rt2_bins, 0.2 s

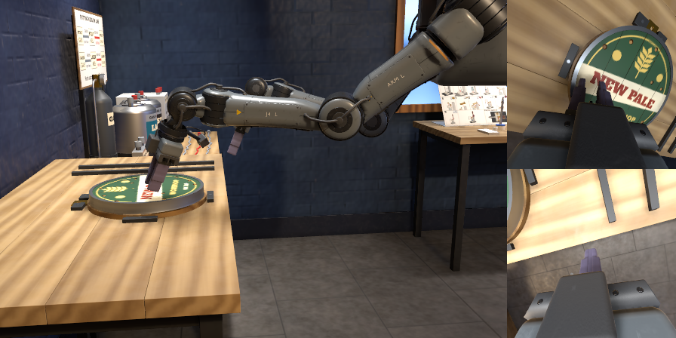R 649 -170 895, 37 13 -92, 19 -98 -6, 0. L 748 251 898, 40 2 -91, 51 -83 21, 24. Base. Camera 284 1358 1208, 19 -95 -23, -98 -19 -2

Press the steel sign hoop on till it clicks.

0 148 160 130 131 112 136 255 139 135 129 141 112 106 190 128 128 128
